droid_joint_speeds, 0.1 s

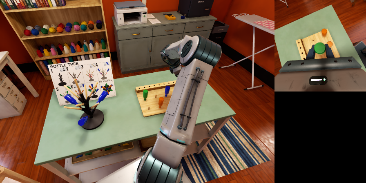R joints 57 47 30 84 116 -67 -60, 446 -481 216, -28 -50 -82, -85 53 -4, 32. Torso joints 554. Base. Head -28 46. Camera -22 112 789, 62 -33 -71, -47 -88 -1

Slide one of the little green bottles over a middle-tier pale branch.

[-0.01, -0.43, 0.20, 0.59, 0.27, 0.09, 0.35, 0.80, 0.000, 0.000, 0.000, 0.00, 0.00, 0.00]
